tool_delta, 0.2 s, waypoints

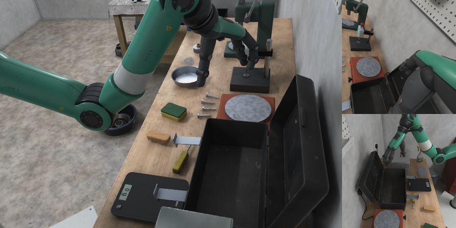R 92 421 660, 0 100 0, 86 0 50, 119, tips 21 -14 152, 30 130 154, 6 130 155. Camera 832, -7 64 77, 99 10 0

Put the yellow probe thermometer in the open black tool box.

R505495511494499504485t500511501i500489501m500488500
